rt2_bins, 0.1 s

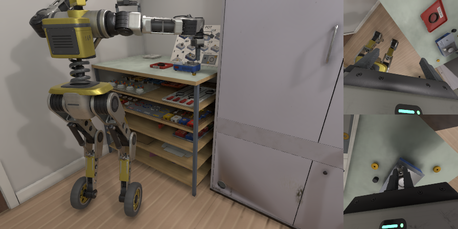R 406 -545 929, 1 0 -100, -94 -33 -1, 14. L 320 -142 1166, 0 0 -100, 20 -98 0, 110. Base. Camera -974 -631 1156, 90 17 -41, 18 -98 -3

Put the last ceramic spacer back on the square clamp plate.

0 128 128 126 128 128 128 255 128 128 128 128 128 128 0 128 128 128
